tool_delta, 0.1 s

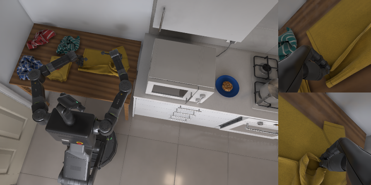R -134 1631 875, -4 96 -27, 15 28 95, 0, tips 15 41 126, 22 50 126, 5 50 127, -12 47 122, -28 49 110. L -437 1633 835, -5 95 -30, -15 -31 -94, 0, tips 14 -42 124, 21 -49 125, 5 -52 126, -12 -47 122, -27 -49 109. Base. Camera 2441, 5 94 34, 100 -5 0

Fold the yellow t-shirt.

R501493489500500500500t505542478i495476488m500486493r500501500l500501500 L500505494500500500500t506463479i498520490m500511494r500500500l500500500 B500500500
